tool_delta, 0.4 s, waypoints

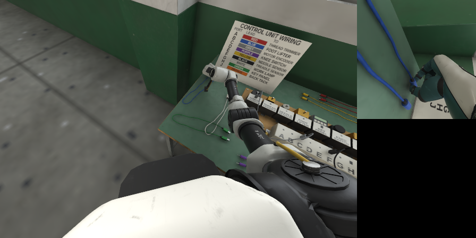R 239 601 682, 49 72 50, -70 -1 71, 0, tips 15 38 124, 15 61 126, 7 44 67, -10 41 59, -21 40 54. Base. Head -12 57. Camera 614, 1 88 47, 100 -1 0

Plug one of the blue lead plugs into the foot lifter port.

R500498501501500499500t502515494i503482494m500500496r500500498l500501498 B500500500
